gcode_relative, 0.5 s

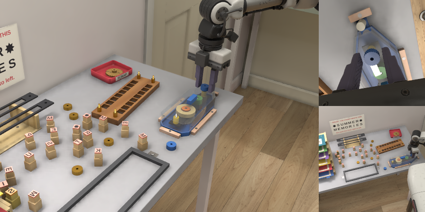R 608 44 57, 0 0 -100, -100 -5 0, 33. Camera 60 888 602, 55 -65 -53, -74 -67 5

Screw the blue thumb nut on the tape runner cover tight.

G91 G1 X0.0 Y0.0 Z0.0 A0.1 B0.0 C56.3 S33.1
